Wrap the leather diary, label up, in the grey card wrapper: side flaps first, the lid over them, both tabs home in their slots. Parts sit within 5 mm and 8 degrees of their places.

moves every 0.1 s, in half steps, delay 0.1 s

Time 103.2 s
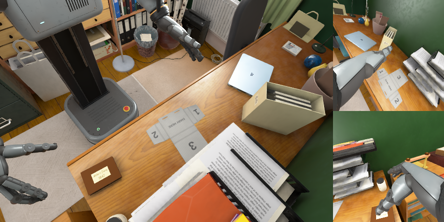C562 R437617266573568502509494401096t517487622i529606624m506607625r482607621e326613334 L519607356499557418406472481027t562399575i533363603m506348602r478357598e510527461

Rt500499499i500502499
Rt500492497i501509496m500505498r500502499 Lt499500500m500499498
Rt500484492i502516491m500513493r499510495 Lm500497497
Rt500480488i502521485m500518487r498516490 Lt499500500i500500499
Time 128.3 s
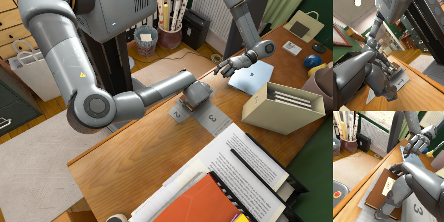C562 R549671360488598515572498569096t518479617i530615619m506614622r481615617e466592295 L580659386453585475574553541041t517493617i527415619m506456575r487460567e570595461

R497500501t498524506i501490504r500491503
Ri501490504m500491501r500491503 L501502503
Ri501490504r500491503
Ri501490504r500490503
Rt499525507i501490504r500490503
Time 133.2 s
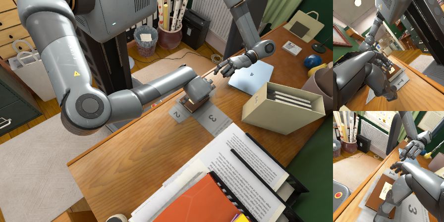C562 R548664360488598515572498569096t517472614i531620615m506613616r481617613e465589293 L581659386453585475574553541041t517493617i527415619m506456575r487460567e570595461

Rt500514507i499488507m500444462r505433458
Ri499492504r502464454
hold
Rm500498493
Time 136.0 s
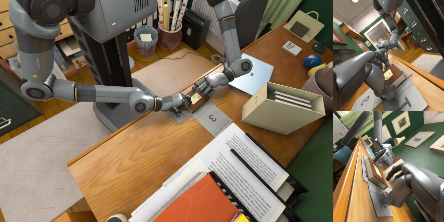C562 R536671344564576491574441533021t518521618i526573620m506544565r487541557e402631339 L555670368453585475574553541041t517493617i527415619m506456575r487460567e567604456

Rt500501500i500498500 L494502494
Rr500501499
Rt500501500
Rt500502500i500499500 L498502499
hold
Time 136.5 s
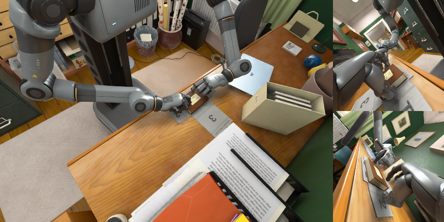C562 R536671344564576491574441533018t518523618i526571620m506545563r486543556e402631339 L554670367453585475574553541041t517493617i527415619m506456575r487460567e566604455

Rt500502499i500499499 Lt499499500
Ri500499499
R500500500 L502502501
R500486500t500501498i500499497 L508500507
R500472500t499497491i500502490m500499509r500498508 L516498516t500499500
R502466505t499491492i501508491 L526498523
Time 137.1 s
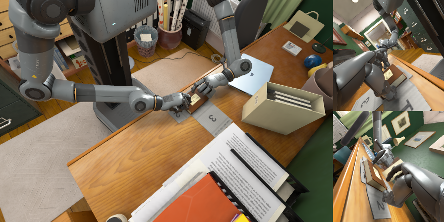C562 R536668344564576491574441533015t518525614i526569614m506544565r487542558e402630337 L556670368453585475574553541040t516492617i527415619m506456575r487460567e567604456

R504468509t499486499i501514500 L530498523t501500500
R509478516t500487506i501512507m500500505r500500504 L533500523
R513488523t500492507i500507507 L537502520500502500500t500501500
R515496526i500504504 L538502518
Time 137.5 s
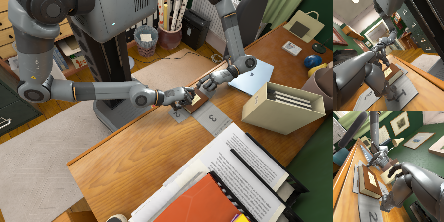C562 R538663347564576491574441532036t517510614i527583616m506544574r487541565e402630336 L562669373453585475574553541040t517492617i527415619m506456575r487460567e567603457

R516500529t500498502 L536504517
R518502530 L534506516
R518502530 L529508514
R515502526 L519512508
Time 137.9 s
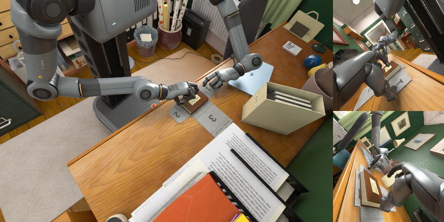C562 R542662354564576491574441532040t517508617i527586618m506544575r487541566e406633341 L570670377453585475574553541041t517493617i527415619m506456575r487460567e568602455

R512504525 L511514506
R508506518 L505514503
R505508512 L502514501
R503508506 L500514500
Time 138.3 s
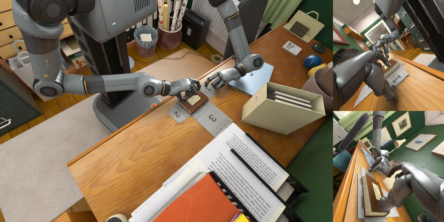C562 R544663358564576491574441533041t517508617i527586618m506544575r487541566e408635345 L572672378453585475574553541039t517490617i527415619m506456575r487460567e568603454

R502512501
R499516497 L496512498t500504501
R498518499 Lt500505501
R496518500 Lt499506501
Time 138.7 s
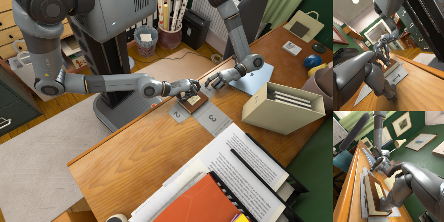C562 R544665358565576491574441533040t517508617i527586618m506544575r487541566e408635347 L572672378454585475575552541038t518490617i527415619m506456575r487460567e568603453

R496518498
R496520498 Lt499507501
R499520497t502496500 L498512499499500502500
R501520498t503494501 Lt499507501
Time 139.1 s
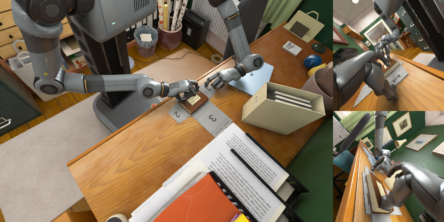C562 R543666358565576491574441533036t515512616i527586618m506544575r487541566e408635347 L572672378454585475575552541038t517490617i527415619m506456575r487460567e568603453

Rt503492501 Lt499508501
Rt504491501
Rt504490501
Rt504489502 Lt498509501
R499522497t505488502 L493508496
R497526496t505487502 L489502492t498510501
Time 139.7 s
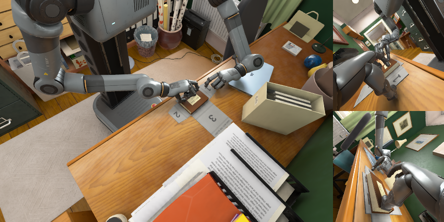C562 R543666358565576491574441533036t515512617i527586618m506544575r487541566e408635347 L572672377454585475575552541040t517492618i527415619m506456575r487460567e568603454

Rt506486501 L488504489t498508500
Rt506484501 L489508487
Rt506483501 Lt498503500
Rt507482500 Lt498500500
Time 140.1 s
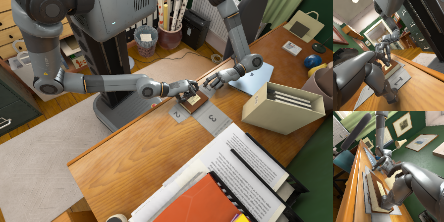C562 R543666358565576491574441534036t515512617i527586618m506544575r487541566e408635347 L570671376454586475575552541047t518499617i527415619m506456575r487460567e568602454

Rt507481500 Lt497498500
R497528496502502501500t508481500 L497510494t497497500
Rt508480499 Lt497496500
Lt497496500
L494508494495500502500t497495500
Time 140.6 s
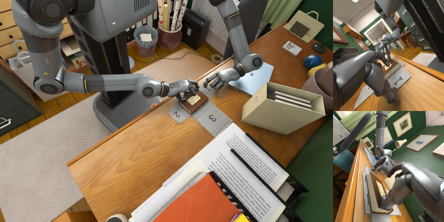C562 R543666358565576490574441534037t516511617i527586618m506544575r487541566e408635347 L571671376455586475575552542045t518497617i527415619m506456575r487460567e568602454

Rt509480498 L490506497486494497500t497495500
Rt509481498 L489504499475486491500t497495500
Rt509484498 L487502500468482487500t497495500
L487502500468480487500t497495499
